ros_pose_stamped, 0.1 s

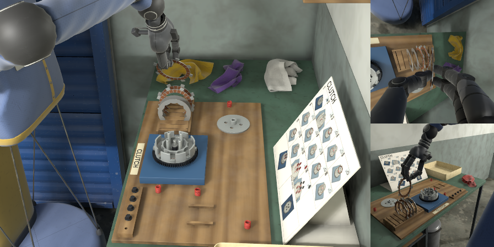R 591 92 1062, 1 51 -86, -2 86 51, 0, tips 0 -10 175, 15 10 178, -15 10 177. Base. Camera 1049 -1318 1805, -23 80 -56, 96 26 -3
pose: {position: {x: 0.5913, y: 0.0919, z: 1.0616}, orientation: {x: -0.007, y: 0.965, z: 0.263, w: 0.009}}
gripper: {position: 0.0000}
thumb: {thumb_x: 0.0000, thumb_y: -0.0099, thumb_z: 0.1754}
index: {index_x: 0.0152, index_y: 0.0097, index_z: 0.1776}
middle: {middle_x: -0.0152, middle_y: 0.0101, middle_z: 0.1773}
base: {forward: 0.0000, left: 0.0000, turn_left: 0.000}

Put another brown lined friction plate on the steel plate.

pose: {position: {x: 0.5983, y: 0.0512, z: 1.0566}, orientation: {x: 0.010, y: 0.946, z: 0.324, w: 0.014}}
thumb: {thumb_x: 0.0000, thumb_y: 0.0069, thumb_z: 0.1670}
index: {index_x: 0.0152, index_y: -0.0034, index_z: 0.1713}
middle: {middle_x: -0.0152, middle_y: -0.0023, middle_z: 0.1717}
